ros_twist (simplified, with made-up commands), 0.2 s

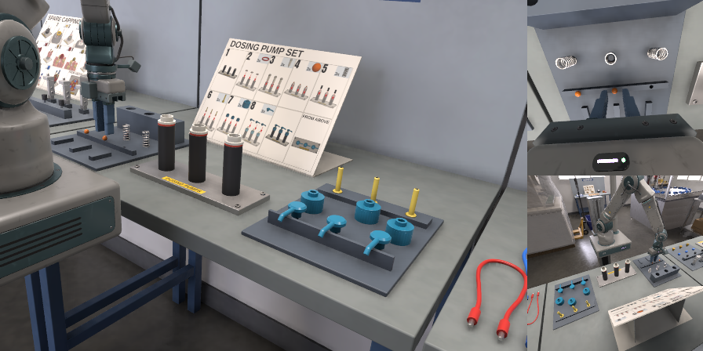R 429 267 43, 0 0 -100, -2 -100 0, 26. Base. Camera -199 -610 339, 78 51 -36, 57 -82 8

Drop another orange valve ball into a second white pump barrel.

twist: {linear: {x: 0.000, y: 0.000, z: -0.069}, angular: {x: 0.00, y: 0.00, z: 0.00}}
gripper: {position: 0.026}
cmd_vel: {linear: {x: 0.000, y: 0.000}, angular: {z: 0.00}}
